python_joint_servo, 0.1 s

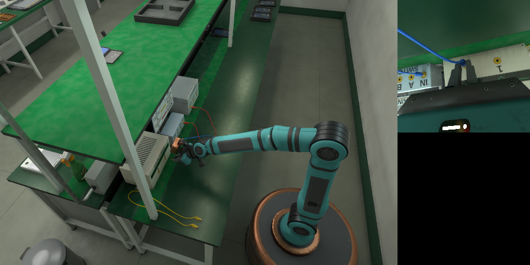R joints 31 2 121 26 12 -31, 683 -347 55, 66 -29 -70, 40 92 0, 12. Camera 628 471 1177, -6 -66 -75, -99 12 -3
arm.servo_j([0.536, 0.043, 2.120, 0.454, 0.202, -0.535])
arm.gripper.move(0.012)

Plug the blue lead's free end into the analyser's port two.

arm.servo_j([0.525, 0.056, 2.112, 0.407, 0.186, -0.472])
arm.gripper.move(0.000)
